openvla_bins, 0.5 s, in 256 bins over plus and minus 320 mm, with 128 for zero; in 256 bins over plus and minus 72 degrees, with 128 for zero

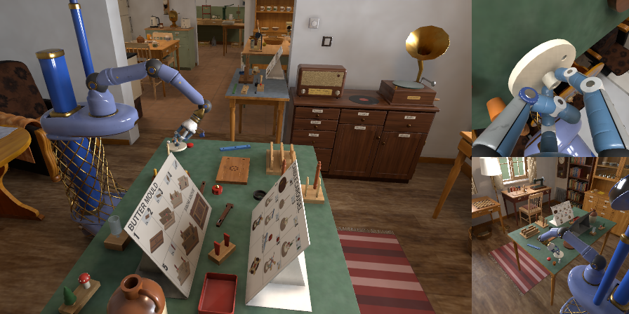R -321 -78 1628, -59 80 1, -59 -43 -69, 26, tips 0 29 102, 16 6 149, -16 4 149. Base. Camera 801, 1 -87 -49

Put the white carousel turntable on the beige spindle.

130 102 86 128 106 116 20 128 128 128 128 128 128 128 128 128 128 128 128
